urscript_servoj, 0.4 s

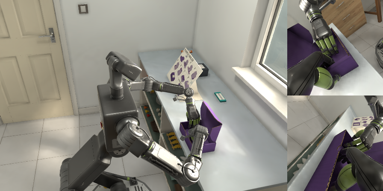R joints 53 30 -66 95 70 -57 -38, 484 -22 778, 24 1 -97, 4 100 2, 73, tips 13 3 124, 20 91 126, 4 91 125, -13 92 121, -27 94 108. L joints 61 35 -66 73 103 -69 -65, 513 118 789, -2 -8 -100, 4 100 -8, 3, tips 16 -38 123, 23 -56 125, 4 -57 124, -12 -58 120, -27 -58 109. Torso joints 353. Base. Camera -123 -1035 1905, 22 80 -56, 97 -25 1
servoj([0.9311, 0.5296, -1.1480, 1.6628, 1.2203, -0.9918, -0.6677]) # right
rq_move(62) # right
set_thumb([0.013, 0.003, 0.124]) # right
set_index([0.020, 0.091, 0.126]) # right
set_middle([0.004, 0.091, 0.125]) # right
set_ring([-0.013, 0.092, 0.121]) # right
set_little([-0.027, 0.094, 0.108]) # right
servoj([1.0698, 0.6050, -1.1584, 1.2784, 1.8032, -1.2095, -1.1392]) # left
rq_move(247) # left
set_thumb([0.016, -0.038, 0.123]) # left
set_index([0.023, -0.056, 0.125]) # left
set_middle([0.004, -0.057, 0.124]) # left
set_ring([-0.012, -0.058, 0.120]) # left
set_little([-0.027, -0.058, 0.109]) # left
set_torso([0.353])
set_base([0.000, 0.000, 0.0000])

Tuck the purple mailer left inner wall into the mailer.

servoj([0.9284, 0.5215, -1.1616, 1.6468, 1.2051, -0.9992, -0.6634]) # right
rq_move(61) # right
set_thumb([0.015, 0.003, 0.124]) # right
set_index([0.021, 0.091, 0.126]) # right
set_ring([-0.013, 0.093, 0.121]) # right
set_little([-0.027, 0.094, 0.107]) # right
servoj([1.1055, 0.5729, -1.2166, 1.2817, 1.7107, -1.2215, -1.0635]) # left
rq_move(255) # left
set_thumb([0.021, -0.073, 0.102]) # left
set_index([0.019, -0.035, 0.115]) # left
set_middle([0.005, -0.047, 0.119]) # left
set_ring([-0.012, -0.056, 0.119]) # left
set_little([-0.027, -0.054, 0.109]) # left
set_base([0.000, 0.000, -0.0001])
